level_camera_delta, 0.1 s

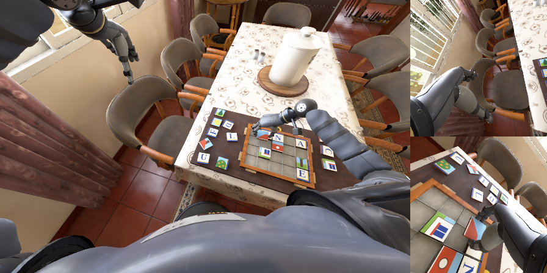R 295 585 384, 8 100 -3, -94 8 32, 51, tips 15 12 124, 23 78 125, 7 78 125, -10 43 56, -22 42 51. L -216 232 388, 0 100 0, 18 0 -98, 96, tips 15 12 123, 21 -106 124, 4 -106 125, -13 -107 122, -28 -104 102. Base. Camera 653, 0 84 54, 100 0 0

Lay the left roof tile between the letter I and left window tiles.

R517508476499500498485t501509499i499495499m500495499r500500500l500500500 L500500500 B500500500
